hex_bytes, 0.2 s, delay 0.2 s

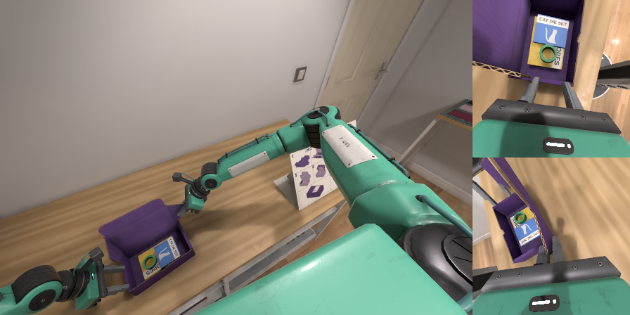R -210 627 341, -61 76 -21, -24 8 97, 7. L -363 674 136, 38 89 27, 57 1 -82, 50. Base. Head -23 45. Camera 749, 0 70 71, 100 0 0

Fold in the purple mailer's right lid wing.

8027A27FB6418029FEEDA8048018018008008008AA800800800800800
